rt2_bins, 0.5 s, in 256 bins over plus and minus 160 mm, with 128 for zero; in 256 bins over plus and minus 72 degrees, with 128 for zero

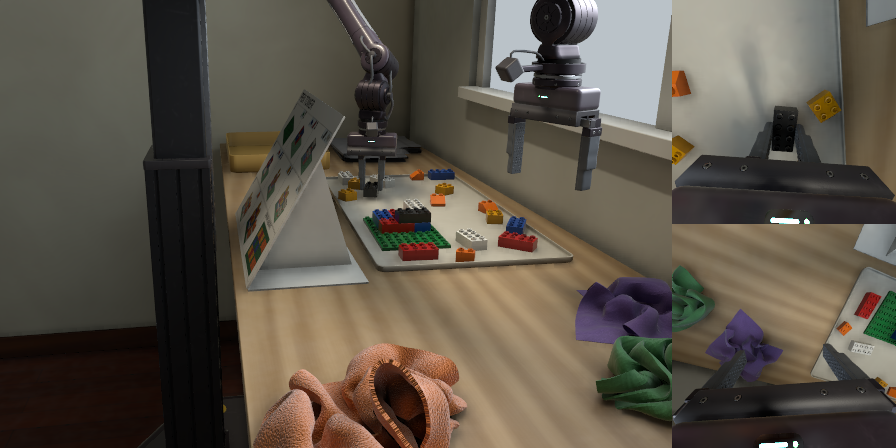R 415 -372 195, 0 0 -100, -39 92 0, 110. L 307 254 32, 0 0 -100, -95 32 0, 30. Base. Camera -33 -1217 394, 16 94 -29, 99 -17 1

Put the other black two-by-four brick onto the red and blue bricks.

0 128 128 128 128 128 128 0 124 66 157 128 128 83 255 128 128 128
